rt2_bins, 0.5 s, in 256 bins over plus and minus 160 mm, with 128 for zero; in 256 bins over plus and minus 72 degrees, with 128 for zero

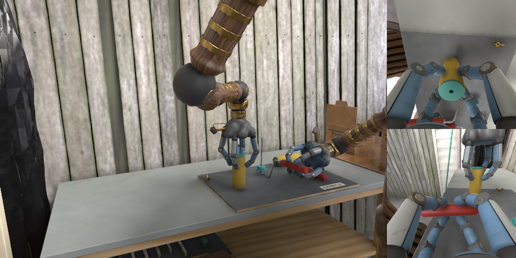R 508 -93 101, -14 98 -13, 68 0 -74, 33, tips 0 -26 177, 26 -3 177, -2 26 177, -26 5 177. L 591 108 122, 0 0 -100, 69 73 0, 46, tips 0 33 179, 32 0 179, 0 -33 178, -34 0 178. Base. Camera -389 669 491, 92 -35 -20, -36 -93 -4

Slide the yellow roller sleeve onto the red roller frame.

0 128 128 128 128 128 128 232 128 128 127 128 128 128 128 128 128 128 128 128 132 120 209 129 128 136 214 128 128 128 128 128 128 128 128 128 128 128 128 128 128 128
